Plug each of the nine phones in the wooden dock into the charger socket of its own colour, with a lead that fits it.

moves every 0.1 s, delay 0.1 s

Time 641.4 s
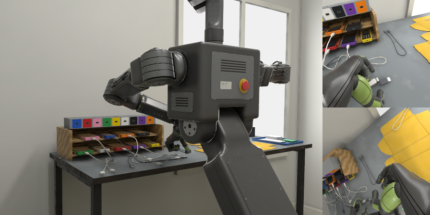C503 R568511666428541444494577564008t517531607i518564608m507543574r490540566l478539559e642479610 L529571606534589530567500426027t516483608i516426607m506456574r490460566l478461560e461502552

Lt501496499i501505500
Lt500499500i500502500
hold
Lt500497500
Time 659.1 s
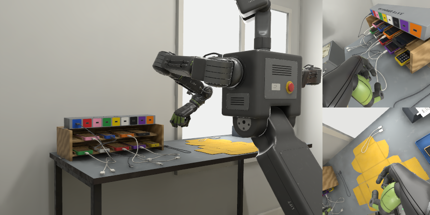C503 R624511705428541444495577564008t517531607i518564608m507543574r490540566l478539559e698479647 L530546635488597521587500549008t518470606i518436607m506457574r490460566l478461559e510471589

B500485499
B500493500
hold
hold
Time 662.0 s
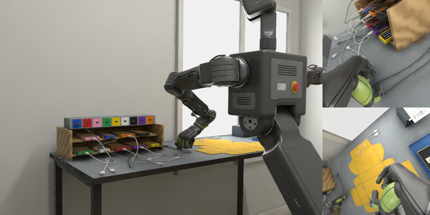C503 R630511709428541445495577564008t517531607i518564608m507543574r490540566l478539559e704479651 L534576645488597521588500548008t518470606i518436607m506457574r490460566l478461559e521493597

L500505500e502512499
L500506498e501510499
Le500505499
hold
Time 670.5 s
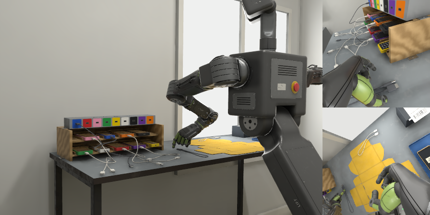C503 R630511709428541445495577564008t517531607i518564608m507543574r490540566l478539559e704479651 L530571652471589535582504557048t515497624i515410625m506457574r490460566l479461559e523501596

L489503492497500504500
L494507496
L498508498
L500507498
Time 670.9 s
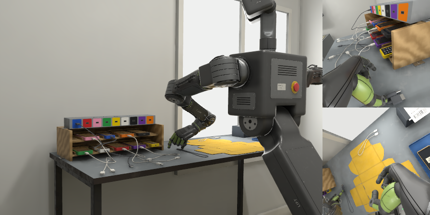C503 R630511709428541445495577564008t517531607i518564608m507543574r490540566l478539559e704479651 L524573649465589531581512557048t515497624i515410625m506457574r490460566l479461559e522502596

L502505500
L505503502e507508502
L507502505e510511503
L508502507t499504500e512511504
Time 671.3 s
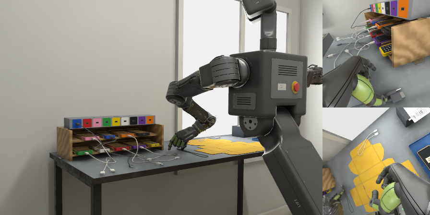C503 R630511709428541445495577564008t517531607i518564608m507543574r490540566l478539559e704479651 L525574650465588531581511557045t516493624i515410625m506457574r490460566l479461559e523503596

L508502510t499506500e515509506
L506502511t498508500e515508506
L503502511t498509500e514508505
L502502511t498509500i500500499e514508505
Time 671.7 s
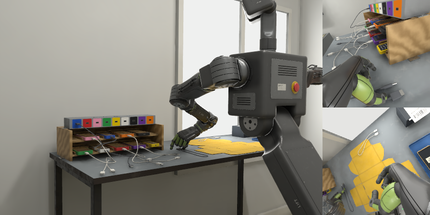C503 R630511709428541445495577564008t517531607i518564608m507543574r490540566l478539559e704479651 L528574655465588531581511557044t516492624i515410625m506457574r490460566l479461559e528507597

L501499507t500499496i500508489e509506503
L500495502t501492487i501512482e503504501
L499493499t500489483i501510485e499502498
L501493496502500498500t500491486i502509492e495503497
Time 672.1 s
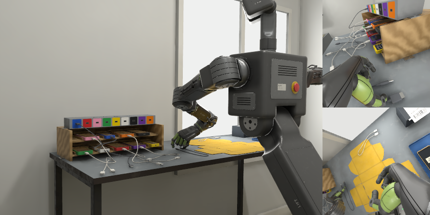C503 R630511709428541445495577564008t517531607i518564608m507543574r490540566l478539559e704479651 L528573657466589531581511557038t516491620i515420615m506457574r490460566l479461559e529508598

L504498494504500495500t500490493i501510498e492504495
L506504494506500493500t501490498i501511500e491502495
L506505496505500494500t501489499i500505500e494500497
L502502498t501495500i500500499
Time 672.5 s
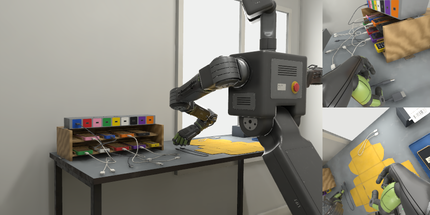C503 R630511709428541445495577564008t517531607i518564608m507543574r490540566l478539559e704479651 L530573656471589536582503557019t516478607i517432608m506457574r490460566l479461559e525509595

L500500499500500499500t500503499i501502499m500500499r500500499
Lt500501500i500502500m500499500r500499500
Lt500499500
Lr500500501
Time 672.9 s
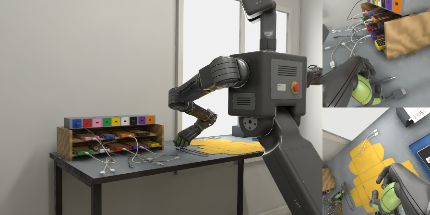C503 R630511709428541445495577564008t517531607i518564608m507543574r490540566l478539559e704479651 L531574656474589537582500558015t517475606i518434607m506457574r490460566l479461559e524509595

Lt500499500i500502500
Lt501497498i501505498m500500498r500500498l500499499
Lt500499499i500501499m500501500r500500499l500499500
Lt500496499i500503499m500501498r500500498l500500499
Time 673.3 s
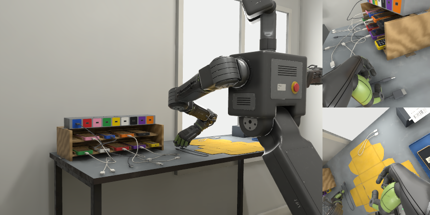C503 R630511709428541445495577564008t517531607i518564608m507543574r490540566l478539559e704479651 L531574656474589537582500558009t518471606i518438607m506456573r490460565l479461559e524509595

Lt500500501i500498501m500500501r500500501l500500501
hold
Lt500502501i499497501
Lt499512501i498486501
Lt497518509i497478513
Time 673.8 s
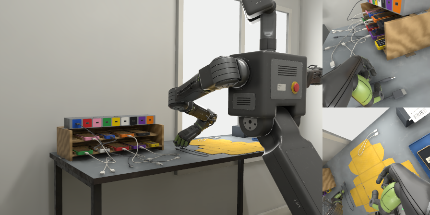C503 R630511709428541445495577564008t517531607i518564608m507543574r490540566l478539559e704479651 L531574656474589537582500558011t517471606i518435607m506456574r490460566l478461560e524509595

Lt498520516i498477518
Lt501516515
hold
Lt499503503
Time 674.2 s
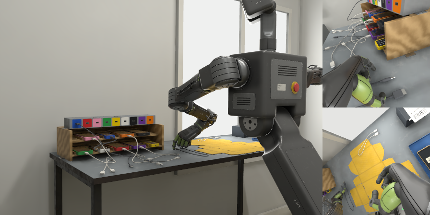C503 R630511709428541445495577564008t517531607i518564608m507543574r490540566l478539559e704479651 L531574656474589537582500558047t516494623i515409625m506456574r490460566l478461560e524509595

Lt499501501
hold
Lt500501500
Lt499501500
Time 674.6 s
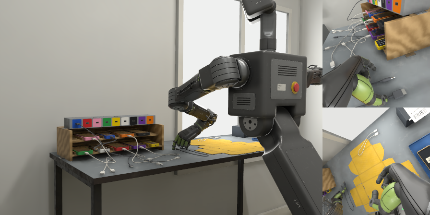C503 R630511709428541445495577564008t517531607i518564608m507543574r490540566l478539559e704479651 L531574656474589537582500558048t516496625i515409626m506456574r490460566l478461560e524509595

hold
hold
L491495499499503503500
L483491500497507505500
L479490501496509506500
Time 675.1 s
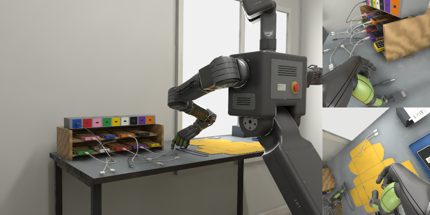C503 R630511709428541445495577564008t517531607i518564608m507543574r490540566l478539559e704479651 L528572656472589537584503555049t515497625i515409626m506456574r490460566l478461560e523508595

L479492501496508507500
L486500500497505505500
L494506499
L499508498
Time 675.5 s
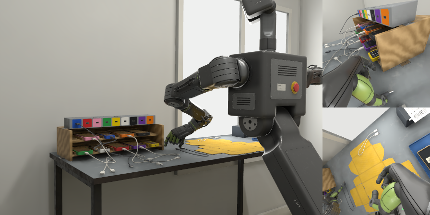C503 R630511709428541445495577564008t517531607i518564608m507543574r490540566l478539559e704479651 L521571657469589535588513546049t515497625i515409626m506456574r490460566l478461560e520505594

L501506499
L503503500
L506502502
L510501505
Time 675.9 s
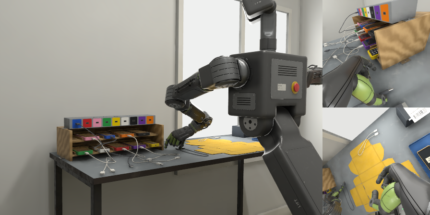C503 R630511709428541445495577564008t517531607i518564608m507543574r490540566l478539559e704479651 L522573657469588535588513546047t515495625i515409626m506456574r490460566l478461560e521506594

L514501506e514510504
L515501506t499504499e514513502
L515501506t499505499e515513502
L515501505500500500500t498505499e516512503
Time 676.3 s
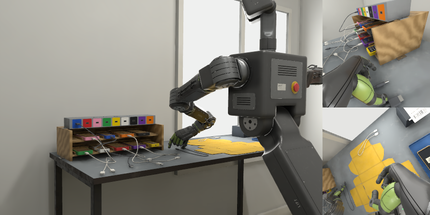C503 R630511709428541445495577564008t517531607i518564608m507543574r490540566l478539559e704479651 L528574661469588535588512546047t516494624i515409626m506456574r490460566l478461560e527511596

L515500505t498505499e516508504
L513500505
L511499504t499501499i500502497
L505496501t500493493i500510484
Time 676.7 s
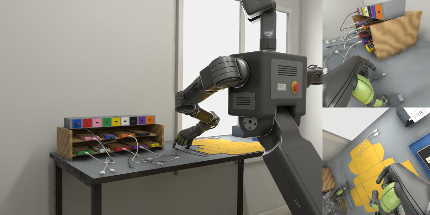C503 R630511709428541445495577564008t517531607i518564608m507543574r490540566l478539559e704479651 L533574663469588535588512546049t516496624i515410626m506456574r490460566l478461560e532513597

L500492498t501488484i501511482
L496491496501500499500t500489485i501510487
L495493494502500498500t500490489i501510495
L493498492502500496500t500490496i501511499
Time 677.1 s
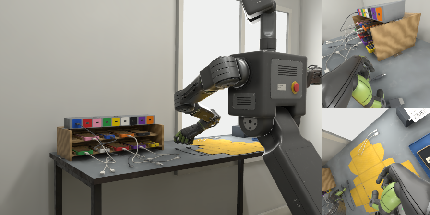C503 R630511709428541445495577564008t517531607i518564608m507543574r490540566l478539559e704479651 L533571663470589536588511546029t516484609i516424608m506456574r490460566l478461560e531512597

L492503490503500495500t501488499
L491505489503500494500i500505500e482498491
L492505489503500494500t500502500i500501500e483494493
L495503493t500504499i501503499m500500499r500500499l500500499e491495496
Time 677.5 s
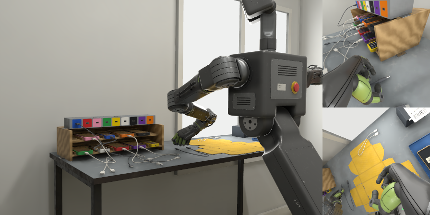C503 R630511709428541445495577564008t517531607i518564608m507543574r490540566l478539559e704479651 L529573658478589540589501546013t517473607i517434608m506456574r490460566l478461560e521510592

L498500497t500501500i500502500m500500501r500500501l501500500
Lt500497500r500500501
L500499499t501496500m500500501
Lt500499499i500502499r500500499
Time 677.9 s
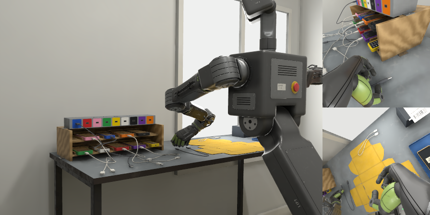C503 R630511709428541445495577564008t517531607i518564608m507543574r490540566l478539559e704479651 L529573658479589540589500546013t517474607i518435608m506456575r490460567l479461560e521510592

Lt501496498i501505498m500500498r500500498l500500498
Lt500499500i500501500m500500499r500500499l500501500
Lt500497499i500503499m500500498r500500499l500500499
Lt500500501i499497501m500500501r500500501l500500501
hold
